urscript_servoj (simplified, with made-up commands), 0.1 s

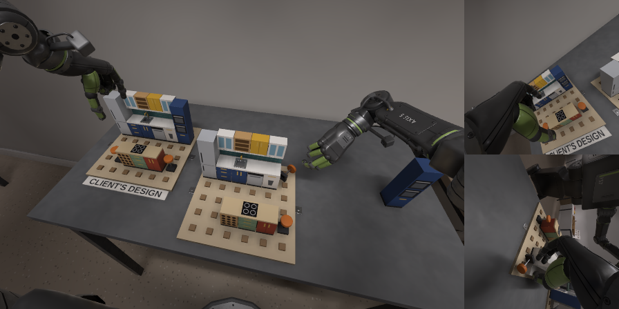R joints 84 23 -100 40 -38 93 17, 560 -131 104, 21 57 -80, -95 30 -4, 22, tips 15 28 124, 24 65 125, 6 65 125, -10 40 66, -21 39 59. L joints 86 80 -61 109 80 -82 29, 462 397 294, 0 -1 -100, -100 -2 0, 51, tips 15 -2 125, 15 -92 126, 7 -43 74, -10 -41 66, -22 -39 59. Torso joints 456. Base. Head 12 47. Camera 102 18 575, 66 14 -73, 21 -98 0
right: servoj([1.4745, 0.4064, -1.7466, 0.7050, -0.6555, 1.6306, 0.2960])
right: rq_move(196)
right: set_thumb([0.015, 0.028, 0.124])
right: set_index([0.024, 0.065, 0.125])
right: set_middle([0.006, 0.065, 0.125])
right: set_ring([-0.010, 0.040, 0.066])
right: set_little([-0.021, 0.039, 0.059])
left: servoj([1.5095, 1.3900, -1.0708, 1.8957, 1.3907, -1.4240, 0.5064])
left: rq_move(120)
left: set_thumb([0.015, -0.002, 0.125])
left: set_index([0.015, -0.092, 0.126])
left: set_middle([0.007, -0.043, 0.074])
left: set_ring([-0.010, -0.041, 0.066])
left: set_little([-0.022, -0.039, 0.059])
set_torso([0.456])
set_base([0.000, 0.000, 0.0000])
set_head([0.2105, 0.8212])

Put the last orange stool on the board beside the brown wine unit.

right: servoj([1.4266, 0.4483, -1.7131, 0.7693, -0.6068, 1.5071, 0.3807])
right: rq_move(198)
right: set_thumb([0.015, 0.028, 0.125])
right: set_index([0.024, 0.066, 0.125])
right: set_little([-0.021, 0.039, 0.060])
left: set_thumb([0.016, -0.002, 0.124])
left: set_middle([0.006, -0.043, 0.074])
left: set_little([-0.021, -0.039, 0.059])
